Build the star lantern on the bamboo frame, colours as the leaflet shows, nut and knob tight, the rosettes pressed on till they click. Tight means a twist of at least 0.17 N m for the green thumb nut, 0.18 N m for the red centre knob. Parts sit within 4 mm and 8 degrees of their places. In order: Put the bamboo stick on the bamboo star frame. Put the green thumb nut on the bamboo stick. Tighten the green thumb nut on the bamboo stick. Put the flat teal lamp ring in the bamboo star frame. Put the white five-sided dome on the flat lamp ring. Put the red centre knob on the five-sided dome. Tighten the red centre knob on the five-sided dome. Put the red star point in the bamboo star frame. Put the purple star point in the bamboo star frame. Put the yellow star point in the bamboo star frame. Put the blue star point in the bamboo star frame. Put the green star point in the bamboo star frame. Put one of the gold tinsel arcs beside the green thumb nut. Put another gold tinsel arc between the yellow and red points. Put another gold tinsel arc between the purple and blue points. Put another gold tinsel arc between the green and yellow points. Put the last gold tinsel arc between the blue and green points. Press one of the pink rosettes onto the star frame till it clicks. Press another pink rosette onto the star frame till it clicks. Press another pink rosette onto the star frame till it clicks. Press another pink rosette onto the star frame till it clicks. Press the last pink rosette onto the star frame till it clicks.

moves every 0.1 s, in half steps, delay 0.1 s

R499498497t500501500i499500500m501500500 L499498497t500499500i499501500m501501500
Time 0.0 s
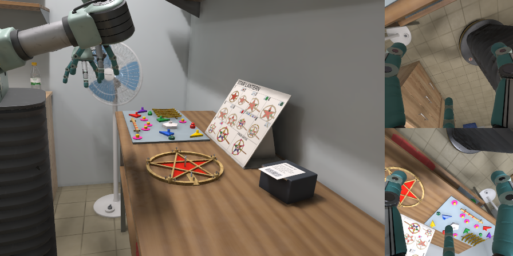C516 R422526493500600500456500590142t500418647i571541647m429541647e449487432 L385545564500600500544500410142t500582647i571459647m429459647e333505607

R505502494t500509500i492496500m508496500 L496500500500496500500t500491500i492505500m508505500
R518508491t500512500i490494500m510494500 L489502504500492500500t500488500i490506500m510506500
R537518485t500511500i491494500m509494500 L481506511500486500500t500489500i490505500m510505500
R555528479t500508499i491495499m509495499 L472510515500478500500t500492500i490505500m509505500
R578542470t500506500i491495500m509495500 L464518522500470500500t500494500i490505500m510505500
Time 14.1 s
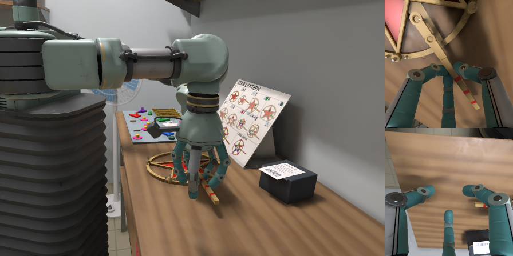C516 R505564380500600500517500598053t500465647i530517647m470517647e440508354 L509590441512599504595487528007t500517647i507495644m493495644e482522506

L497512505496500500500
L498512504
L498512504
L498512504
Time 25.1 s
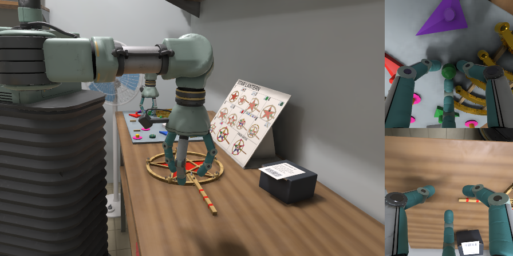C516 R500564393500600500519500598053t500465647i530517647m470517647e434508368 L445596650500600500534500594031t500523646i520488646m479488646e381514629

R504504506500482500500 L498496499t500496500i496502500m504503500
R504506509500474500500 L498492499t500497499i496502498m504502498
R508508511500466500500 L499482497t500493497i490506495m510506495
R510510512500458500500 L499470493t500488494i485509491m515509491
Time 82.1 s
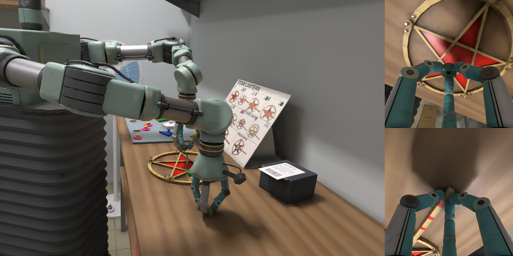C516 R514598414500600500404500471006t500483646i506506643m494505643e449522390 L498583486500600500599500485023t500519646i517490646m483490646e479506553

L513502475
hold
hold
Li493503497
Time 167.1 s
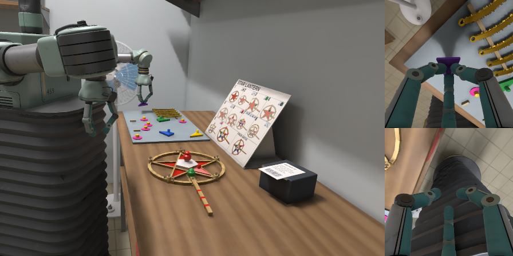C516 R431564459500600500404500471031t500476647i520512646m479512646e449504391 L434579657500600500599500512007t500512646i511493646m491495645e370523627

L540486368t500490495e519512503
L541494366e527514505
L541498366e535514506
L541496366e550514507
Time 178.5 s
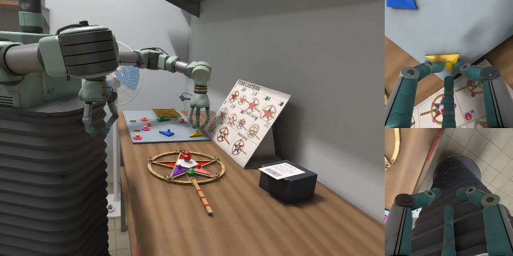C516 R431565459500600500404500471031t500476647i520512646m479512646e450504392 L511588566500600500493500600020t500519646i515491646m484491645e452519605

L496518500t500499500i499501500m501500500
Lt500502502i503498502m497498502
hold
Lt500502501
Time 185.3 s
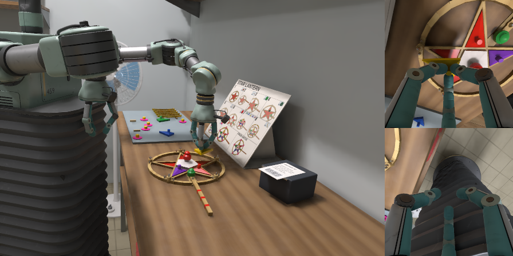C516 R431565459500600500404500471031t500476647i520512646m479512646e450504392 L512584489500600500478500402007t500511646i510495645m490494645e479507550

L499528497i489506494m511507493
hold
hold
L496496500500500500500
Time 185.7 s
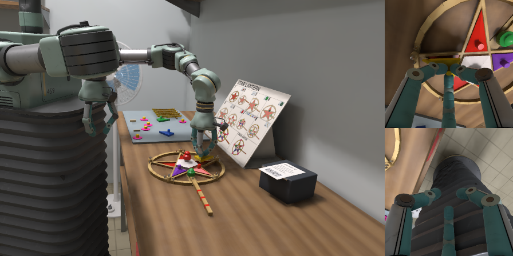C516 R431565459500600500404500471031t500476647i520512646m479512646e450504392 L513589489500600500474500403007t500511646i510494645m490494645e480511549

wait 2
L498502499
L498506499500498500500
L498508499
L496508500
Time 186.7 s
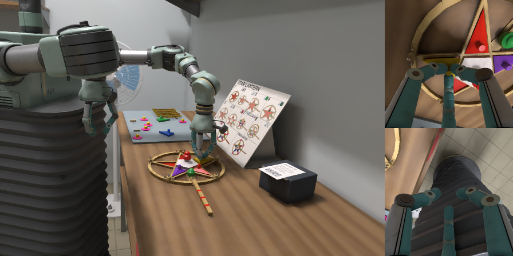C516 R431565459500600500404500471031t500476647i520512646m479512646e450504392 L512592488500600500475500403007t500511646i510494645m490494645e480513548

L498508499
L497508501
hold
L497502501
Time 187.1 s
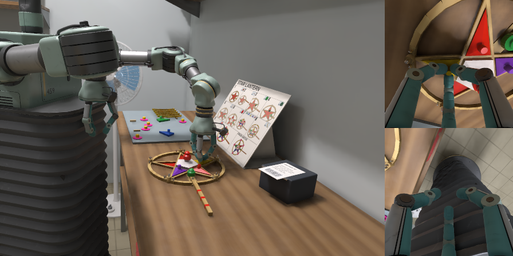C516 R431565459500600500404500471031t500476647i520512646m479512646e450504392 L512594488500600500475500403007t500511646i510494645m490494645e480514548

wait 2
Lt500495498i494503497m506504497
L497498501500502500500t500500501i500500501m501500500
L497496501t500502500i501499500m499499500
L497494501500500500500t500503500i503499500m498499500
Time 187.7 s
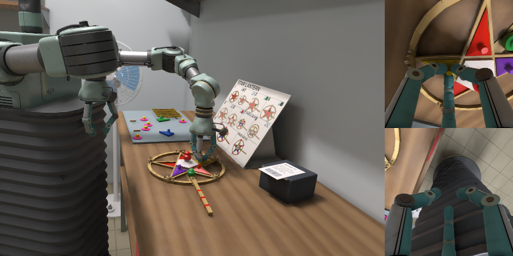C516 R431565459500600500404500471031t500476647i520512646m479512646e450504392 L512594488500600500475500403008t500512646i510494646m489494646e480514548

L497484501t500504499i503498499m497498499
L496470503t500505500i505497500m495497500
L492448512500498500500t500505500
L484436528500496500500i504498501m496498501
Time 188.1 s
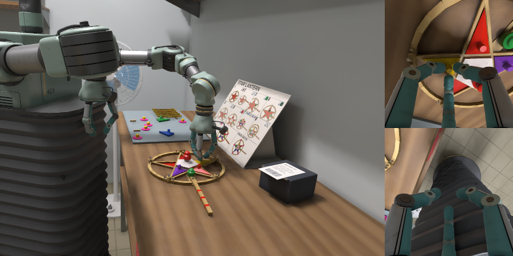C516 R431565459500600500404500471031t500476647i520512646m479512646e450504392 L512591489500600500475500403018t500517646i515492645m486491645e480513549

L469434561500494500500
L457446590500490500500t500501501
L445464613500488500500i501499501
L441480622500488500500
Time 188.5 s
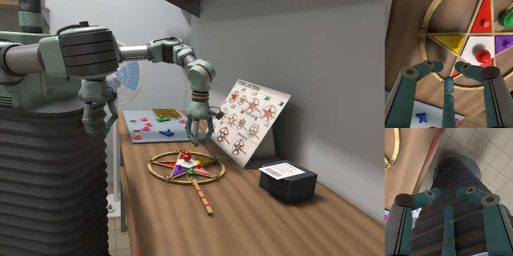C516 R431565459500600500404500471031t500476647i520512646m479512646e450504392 L508581499501600500479500402024t500520647i517490646m483490646e478506558

L439490626502488501500
L440496624502488501500
L440498624501486503500
L439498622501486503500
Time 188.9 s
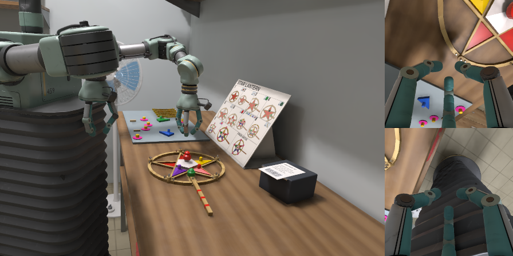C516 R431565459500600500404500471031t500476647i520512646m479512646e450504392 L498580520501600500486500401025t500520647i518490647m483490646e469504580

L438498623500486500500
L439498622500488500500
L438498623500488500500
L440502620502488501500
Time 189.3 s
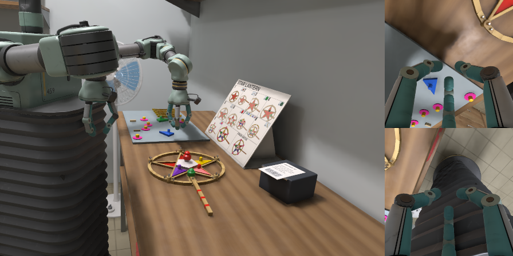C516 R431565459500600500404500471031t500476647i520512646m479512646e450504392 L488580542501600499494499400025t500520647i518490647m483490646e456505600

L447510605502488501500e412516572
L457520586502490501500
L471526557
L481528533502496501500
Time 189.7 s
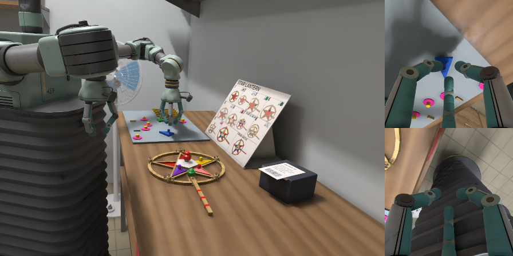C516 R431565459500600500404500471031t500476647i520512646m479512646e449504392 L480582559500600499501499400025t500520647i518490647m483490646e440508614

L490522515
hold
hold
hold
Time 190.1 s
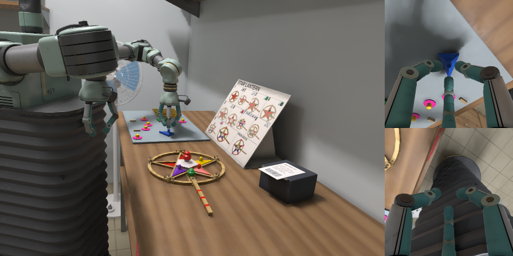C516 R431565459500600500404500471031t500476647i520512646m479512646e449504392 L478586562500600500502500400025t500520647i518490647m483490646e436511616

hold
L496508498t500497499i497502499m501501500
L496520498t500494498i493504497m506503498
L496530498t500498499i498501499m501501500
L498528499t500501501i501499501
L496518498m498499501
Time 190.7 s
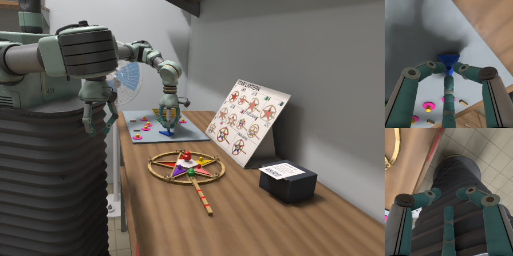C516 R431565459500600500404500471031t500476647i520512646m479512646e450504392 L478589562500600500502500400016t500516646i514492645m486492645e436512616

hold
hold
hold
hold
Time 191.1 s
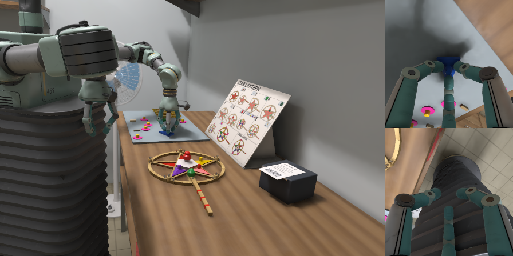C516 R431565459500600500404500471031t500476647i520512646m479512646e450504392 L478592562500600500502500400021t500519647i516491647m484491646e437513616

Lt500494500i496503500m503502501
hold
Lt500494500i495503500m504502500
L498498499t500498499i498501499m503501499
Lt500494497i493504496m507504496
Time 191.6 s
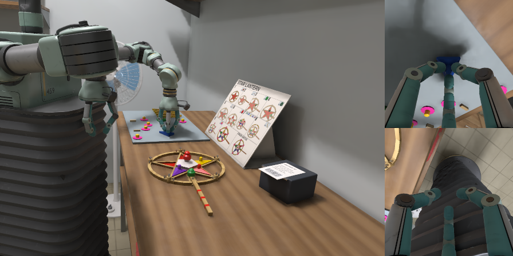C516 R431565459500600500404500471031t500476647i520512646m479512646e450504392 L478592562500600500502500400013t500513647i513493647m487493647e437513616

Lm507504496
L498496499t500493497i492505496m506504497
L498494499i492506495m506503497
L498486499
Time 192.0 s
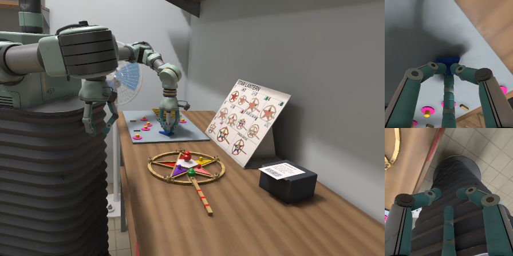C516 R431565459500600500404500471031t500476647i520512646m479512646e450504392 L478592563500600500502500400008t500511646i511493646m490494645e437513616

L499474497
L498456490t500493497
L501438476500498500500
L501430449500492500500
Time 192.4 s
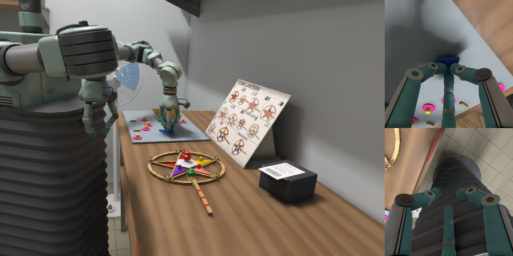C516 R431565459500600500404500471031t500476647i520512646m479512646e450504392 L478589562500600500502500400008t500511646i511493646m490494645e436512616

L507430414500488500500
L509444384500484500500i493507495
L512464365500482500500e601460410
L511482358500480500500e605474398
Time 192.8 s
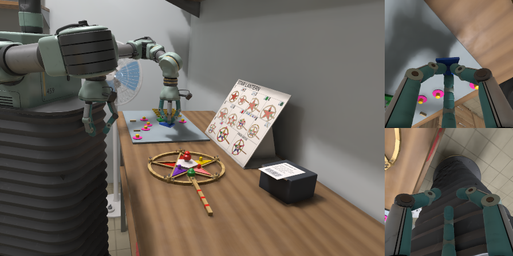C516 R431565459500600500404500471031t500476647i520512646m479512646e449504392 L479578551500600500507500400007t500511646i511493646m490494645e444506610

L512492356500478500500e602480386
L511496353498478499500e596494380
L513498354498478499500
L510498355498480499500
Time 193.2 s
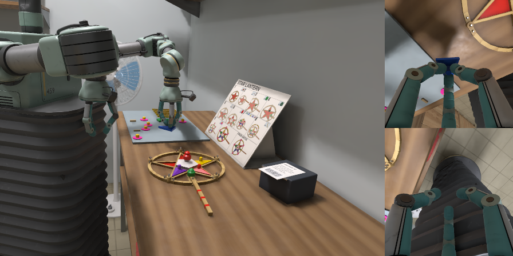C516 R431565459500600500404500471031t500476647i520512646m479512646e450504392 L482576527500600501520501402007t500511646i511493646m490494645e461502592

L512498356500480500500
L512504356500480500500
L513512359498480499500t500493496i493508496
L510532377498482499500
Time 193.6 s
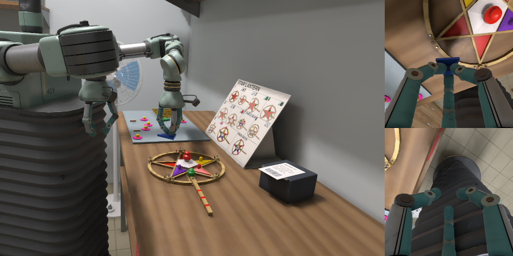C516 R431565459500600500404500471031t500476647i520512646m479512646e450504392 L484576502500600501531501405007t500511646i511493646m490494645e474503570

L506552407498488499500t500492496i492509495m507503497
L502562443498492499500i492508495m506503497
L500558473t500493496m505503498
L498540490498498499500
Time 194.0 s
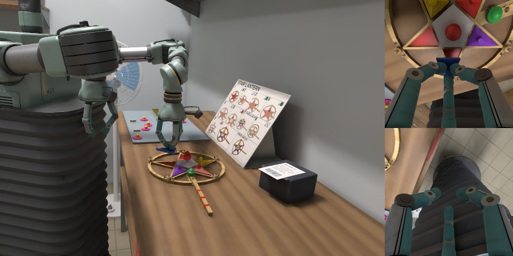C516 R431565459500600500404500471031t500476647i520512646m479512646e450504392 L486584484500600501539501408007t500511646i512494646m491494645e479509552

L498520499
hold
hold
hold
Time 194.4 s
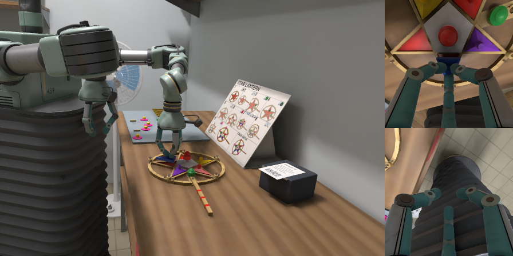C516 R431565459500600500404500471031t500476647i520512646m479512646e450504392 L486589483500600500540500408007t500511646i512494646m491494645e480513551

hold
hold
L499498502
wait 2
L497500501m504502498
L497504501
L497506501
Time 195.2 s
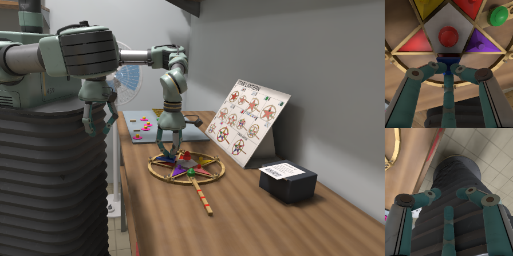C516 R431565459500600500404500471031t500476647i520512646m479512646e450504392 L486589483500600500540500408007t500511646i512494646m491494645e480513551

L497508501
L497508501
L497510501
L497510501
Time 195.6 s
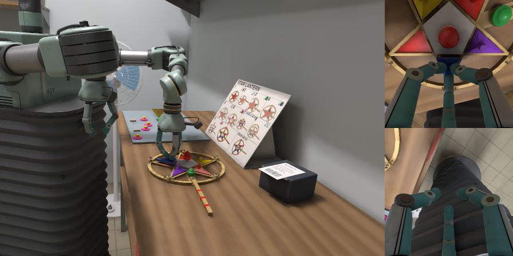C516 R431565459500600500404500471031t500476647i520512646m479512646e450504392 L486591483500600500540500408007t500511646i512494646m491494645e480514551

L498510499
L498510499
L498510499
L497508501
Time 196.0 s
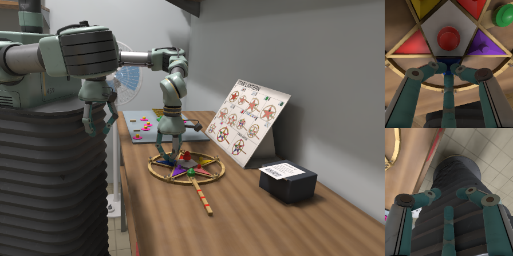C516 R431565459500600500404500471031t500476647i520512646m479512646e450504392 L486593483500600500540500408007t500511646i512494646m491494645e480515551

hold
Lt501492496i490508494m503503498
Lt501490495i489509493m505503497
Lt501489495i488509492m506504497
Lt501489495i488510492
L497500501t501495497i494505496m503502498
L497498501t500501500i500500501m500500501
Lt500502500i501499500m499499500
L497496501t500503500i502499500m497498500
L497490501t500503500i503498500m496498500
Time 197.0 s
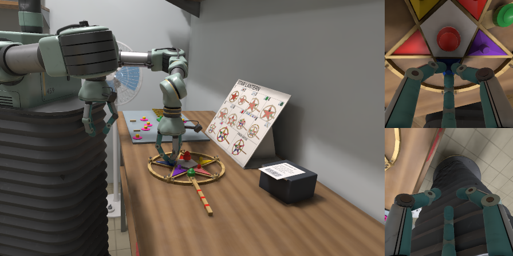C516 R431565459500600500404500471031t500476647i520512646m479512646e450504392 L486594483500600500540500408010t500514646i513494646m490494645e480516551

L497478501t500506500i505497500m494497501
L496460507i504497500m495497501
L495442520500502500500
L490434546500504500500
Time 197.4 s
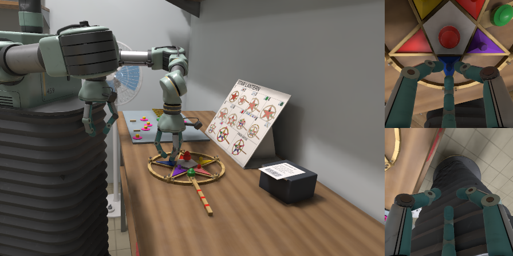C516 R431565459500600500404500471031t500476647i520512646m479512646e450504392 L486590484500600500540500408022t500519646i517491646m484491646e480514551

L484438581500508500500t500501500m499499500
L480454611500512500500
L477472630500514500500
L477486634500514500500m499500500
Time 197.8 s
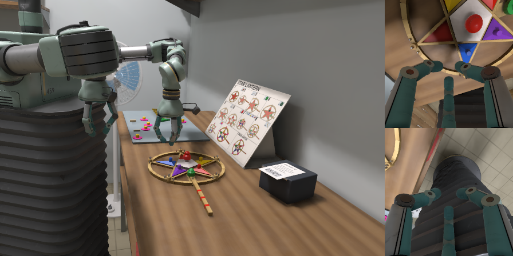C516 R431565459500600500404500471031t500476647i520512646m479512646e450504392 L483581497500600500536500407024t500520646i518490646m483490646e477507563

L475494635502514501500
L476498633502514501500
L476498633502514501500
L476498633502514501500
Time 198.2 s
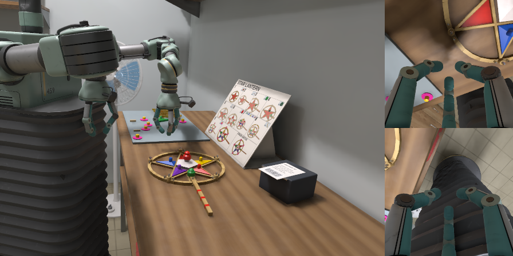C516 R431565459500600500404500471031t500476647i520512646m479512646e450504392 L480580520500600500528500404025t500521646i518490646m482490646e467505585

L476498633502516501500
L476496633500516500500
L476498633500514500500
L476496633503514499500
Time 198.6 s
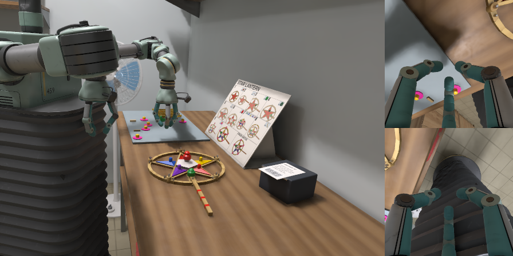C516 R431565459500600500404500471031t500476647i520512646m479512646e450504392 L476580543500600499519499402025t500521646i518490646m482490646e451506605

L476498633503514499500
L476496633503516499500
L476498633502514501500
L476498633502514501500
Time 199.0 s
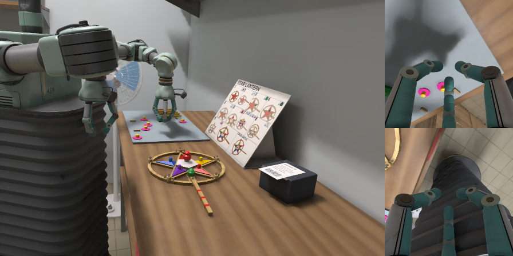C516 R431565459500600500404500471031t500476647i520512646m479512646e450504392 L472580566500600499510499401025t500521646i518490646m482490646e431511619

L476498631502514501500
L476496631502516501500
L476496631502516501500e410546520
L476498633503516499500e419546513
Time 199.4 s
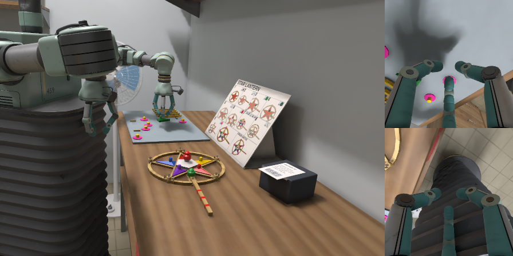C516 R431565459500600500404500471031t500476647i520512646m479512646e449504392 L469580589500600499502499400025t500521646i518490646m482490646e412519627

L476500633501514498500
L476506624503514499500
L478514606502512501500
L485522580502510501500
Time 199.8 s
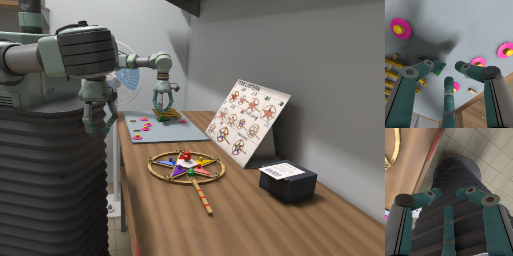C516 R431565459500600500404500471031t500476647i520512646m479512646e449504392 L465581611500600499494499400025t500521646i518490646m482490646e398526629

L491528549
L495524524e494510499
L496516509
hold
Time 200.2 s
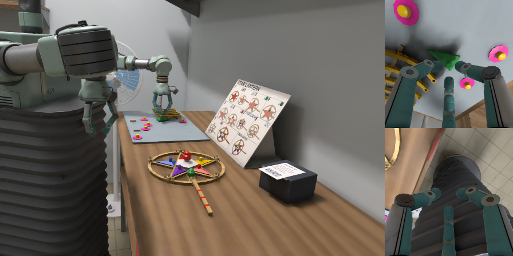C516 R431565459500600500404500471031t500476647i520512646m479512646e449504392 L464586620500600499491499400025t500521646i518490646m482490646e394527629

L498498499
hold
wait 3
L497496496
hold
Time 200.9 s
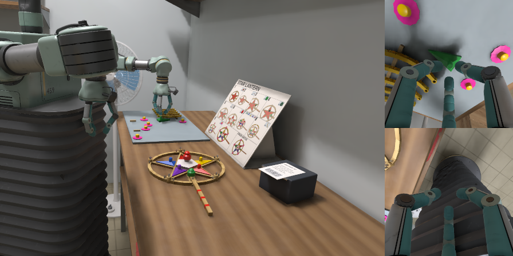C516 R431565459500600500404500471031t500476647i520512646m479512646e449504392 L464586620500600500491500400025t500521646i518490646m482490646e394528629

hold
hold
L496508498t500498500i499500500m502500500
L496520498t500497499i496502499m503501499
L496530498t500499500i499501500m501500500
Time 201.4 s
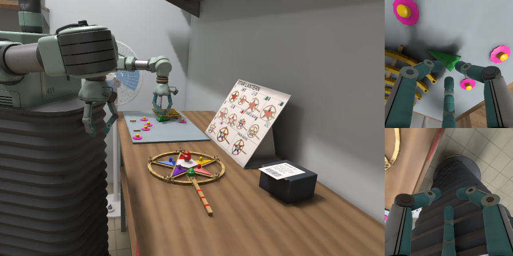C516 R431565459500600500404500471031t500476647i520512646m479512646e449504392 L464586620500600500491500400024t500520646i518490646m483490646e394528629

L496528498t500497499i496502499m503502499
L498518499t500500501i501499501m500500501
Lt500498499i496502499m503502499
Lt500501501i502499501m499499501
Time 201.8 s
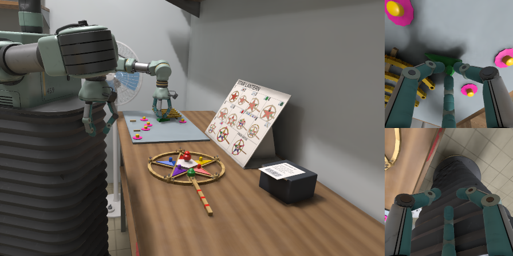C516 R431565459500600500404500471031t500476647i520512646m479512646e449504392 L464592620500600500491500400018t500517646i515492646m485491645e394529629

L496496498
Lm498499501
Lt500496500i497502500m502502500
Lt500495500m503502500
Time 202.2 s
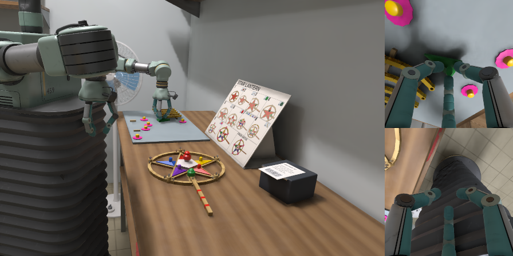C516 R431565459500600500404500471031t500476647i520512646m479512646e449504392 L464592620500600500491500400021t500518647i516491647m484491646e393529629

Lt500495500i496502500m504502500
Lt500496500i496502500m504502500
Lt500498499i497502499m502501499
Lt500494497i493504496m507504496
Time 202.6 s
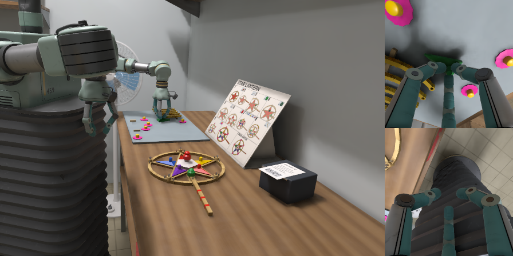C516 R431565459500600500404500471031t500476647i520512646m479512646e449504392 L464592620500600500491500400011t500513647i512493647m488493647e393529629

Lt500491495i490506494m510506494
L498496499t500494497i493504496m507505496
L498492499t500494497
L499482497m507505496
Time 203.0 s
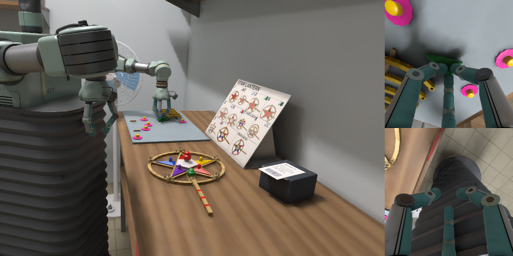C516 R431565459500600500404500471031t500476647i520512646m479512646e449504392 L463592620500600500491500400008t500512646i510494645m489493645e393529629

L498466495
L502446483500496500500
L505430467500490500500t500493497i493504496m508505495
L515428434500480500500m508506495e534486499
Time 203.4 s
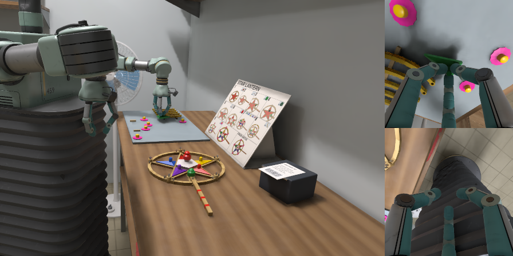C516 R431565459500600500404500471031t500476647i520512646m479512646e449504392 L464586619500600500492500400008t500512646i510494645m489494645e393528629

L524436403500470500500t500493496e555482497
L532454378500462500500i492504495
L536472366500460500500m509506495
L536488361500458500500i492505495
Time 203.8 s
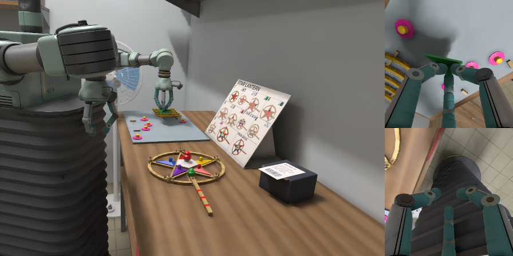C516 R431565459500600500404500471031t500476647i520512646m479512646e449504392 L468577603500600500509500400007t500511646i510494645m489494645e401525629

L534494361500456500500t500491496i491505495m510507494
L532496360500456500500
L533498358498456499500
L535498359498456499500
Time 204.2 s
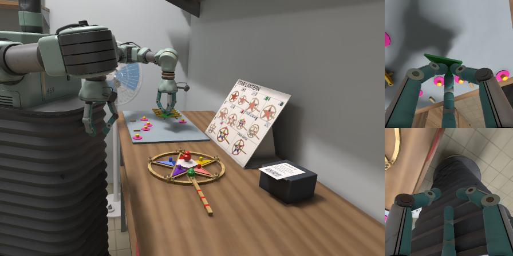C516 R431565459500600500404500471031t500476647i520512646m479512646e449504392 L475576580500600501533501406007t500511646i509494645m489494645e418515625

L538498358496456498500
L537496360498456499500e622460422
L535496359498456499500e621468411
L535496359498456499500e616476402
